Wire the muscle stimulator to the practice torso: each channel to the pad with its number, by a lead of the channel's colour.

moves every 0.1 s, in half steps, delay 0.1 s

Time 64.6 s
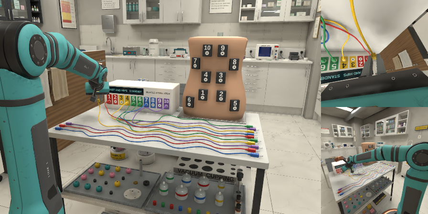C516 R422581563489571570401499485012

R548500527500546498500
R548502527500546498500
R548522531500544498500
R544542537500540498500
R537556547500528498500
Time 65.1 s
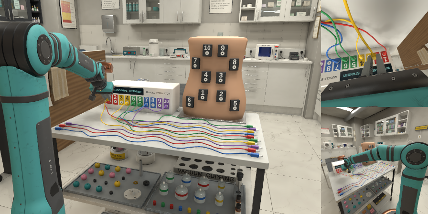C516 R432583570512571569402500518012

R526556552500516498500
R519538547
R511516537502502500500
R507500519
R504496506
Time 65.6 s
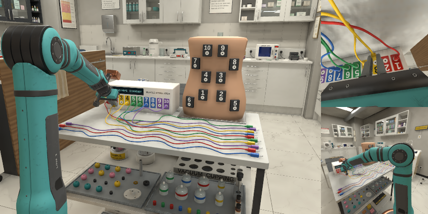C516 R439593581522571567405500531012

hold
hold
hold
R509494513
R518490523
R522490532
